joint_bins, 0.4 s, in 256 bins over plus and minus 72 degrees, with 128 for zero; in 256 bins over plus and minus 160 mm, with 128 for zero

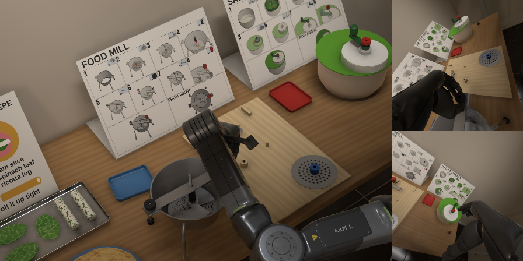R joints 137 14 -69 82 -91 111 -112, 437 -9 442, 0 0 -100, 100 0 0, 96, tips 15 -12 123, 21 106 124, 4 106 125, -13 107 122, -28 104 102. L joints 143 89 -115 89 117 -83 -43, 424 488 186, 0 0 -100, -69 72 0, 21, tips 14 -27 124, 21 -65 126, 4 -62 125, -12 -58 122, -28 -60 110. Torso joints 196. Base. Camera -566 945 1350, 67 -26 -70, -41 -91 -6

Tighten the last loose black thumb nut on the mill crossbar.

128 128 128 128 128 128 128 255 128 128 128 128 128 128 128 128 128 128 128 128 128 128 128 127 139 137 153 91 138 196 73 127 134 128 128 122 128 128 124 129 128 125 128 128 125 128 128 128 128 128
